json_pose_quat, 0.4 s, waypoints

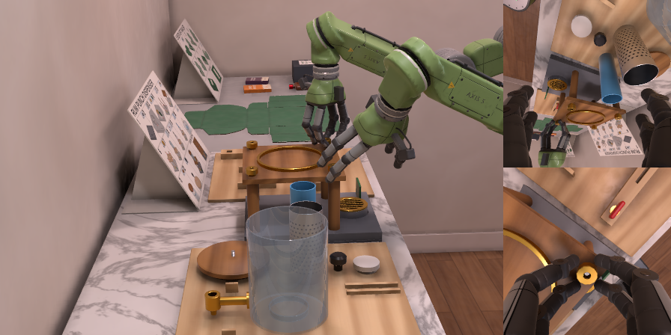R 605 -65 174, 1 0 -100, -67 -74 -1, 17, tips 19 -17 147, 18 17 147, -18 17 147, -18 -16 147. L 513 274 242, 33 -47 -82, 82 57 0, 126, tips 18 74 146, 18 -74 147, -18 -74 147, -18 74 146. Base. Camera 483 1518 697, 18 -92 -35, -98 -17 -4
{"right": {"position": [0.605, -0.065, 0.174], "rotation": [0.003, -0.933, 0.359, -0.002], "gripper": 0.017, "thumb": [0.019, -0.017, 0.147], "index": [0.018, 0.017, 0.147], "middle": [-0.018, 0.017, 0.147], "ring": [-0.018, -0.016, 0.147]}, "left": {"position": [0.513, 0.274, 0.242], "rotation": [0.266, 0.443, 0.845, -0.139], "gripper": 0.126, "thumb": [0.018, 0.074, 0.146], "index": [0.018, -0.074, 0.147], "middle": [-0.018, -0.074, 0.147], "ring": [-0.018, 0.074, 0.146]}, "base": [0.000, 0.000, 0.000]}

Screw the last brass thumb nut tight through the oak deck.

{"right": {"position": [0.605, -0.065, 0.173], "gripper": 0.006, "thumb": [0.019, -0.010, 0.147], "index": [0.018, 0.012, 0.147], "middle": [-0.018, 0.012, 0.147], "ring": [-0.018, -0.011, 0.147]}, "left": {"position": [0.513, 0.273, 0.242], "rotation": [0.264, 0.440, 0.847, -0.137], "thumb": [0.018, 0.073, 0.147]}}
